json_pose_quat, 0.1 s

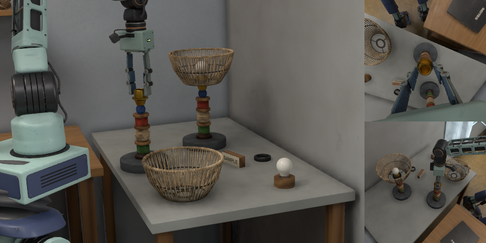R 490 43 999, 0 0 -100, 1 100 0, 49. Base. Camera -962 -1171 1350, 79 57 -24, 58 -81 -4
{"arm": {"position": [0.490, 0.043, 0.999], "rotation": [0.000, -0.003, -1.000, 0.002], "gripper": 0.049}, "base": [0.000, 0.000, 0.000]}

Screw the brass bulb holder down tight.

{"arm": {"rotation": [0.001, 0.009, -1.000, 0.004], "gripper": 0.050}}
